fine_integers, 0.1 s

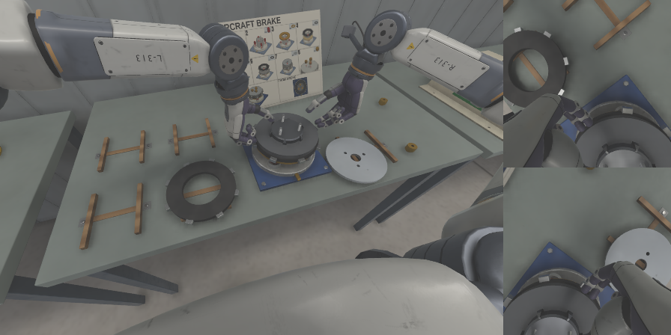R 488 -331 133, 3 77 -63, 2 -63 -77, 59, tips 15 4 125, 23 79 126, 6 77 124, -10 40 66, -22 39 60. L 486 -157 132, 1 -75 -66, -2 -66 75, 58, tips 15 -4 124, 22 -78 126, 6 -78 125, -10 -40 66, -21 -39 60. Base. Head -17 53. Camera 122 -23 476, 58 -18 -80, -30 -95 0
48756,-33057,13272,-22555,-65,-383,5865,1519,426,12459,2273,7867,12562,622,7714,12442,-993,4047,6603,-2161,3935,5973,48650,-15701,13156,22926,-246,216,5822,1513,-445,12437,2206,-7759,12555,606,-7775,12493,-1008,-3994,6633,-2144,-3919,5960,0,0,0,-3034,9201

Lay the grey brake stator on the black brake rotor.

48554,-32359,16778,-22505,-60,-384,6546,1526,441,12383,2373,8767,12562,622,8714,12542,-997,4049,6609,-2140,3935,5981,48404,-12803,15264,22860,-247,198,6409,1511,-436,12435,2306,-8659,12555,606,-8675,12493,-1015,-3995,6644,-2069,-3870,5975,-1,5,1,-3028,9202
